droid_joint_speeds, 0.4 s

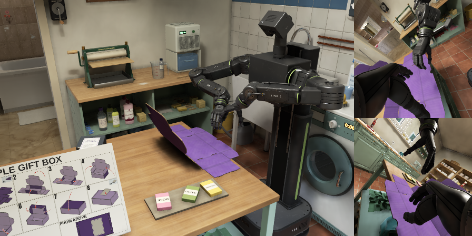R joints 66 48 -92 137 10 -50 66, 412 -5 70, 30 30 -91, 64 64 42, 26, tips 13 19 105, 17 58 105, 3 59 105, -10 59 102, -23 61 92. L joints 106 58 -104 123 102 -48 -9, 431 113 151, 0 0 -100, -34 94 0, 81, tips 13 11 103, 18 -89 104, 4 -90 105, -11 -90 102, -24 -88 86. Torso joints 665. Base. Camera 1286 1137 765, -44 -80 -41, -87 49 -3

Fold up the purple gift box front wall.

[-0.19, 0.07, 0.02, 0.03, -0.29, -0.05, 0.11, 0.67, 0.000, 0.000, 0.000, 0.000, 0.000, 0.000, 0.000, 0.000, 0.000, 0.000, 0.000, 0.000, 0.000, 0.000, 0.000, -0.14, -0.28, 0.04, -0.38, 0.12, 0.02, -0.25, 0.11, 0.000, -0.022, 0.003, -0.001, 0.031, 0.003, -0.001, 0.023, 0.000, 0.000, 0.024, 0.001, 0.003, 0.017, 0.007, 0.000, 0.000, 0.000, 0.000]
